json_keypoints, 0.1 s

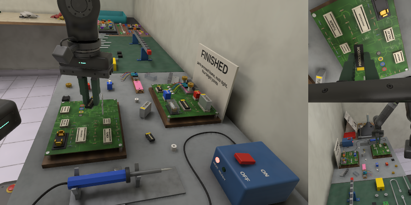R 420 87 102, 0 1 -100, -100 -4 0, 15. Base. Camera 613 -329 361, -7 86 -51, 99 12 7
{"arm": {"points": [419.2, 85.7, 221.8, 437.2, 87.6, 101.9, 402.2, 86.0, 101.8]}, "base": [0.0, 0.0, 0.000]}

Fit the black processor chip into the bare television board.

{"arm": {"points": [415.9, 37.1, 209.3, 426.2, 40.2, 89.4, 407.0, 34.6, 89.2]}, "base": [0.1, -0.2, 0.000]}
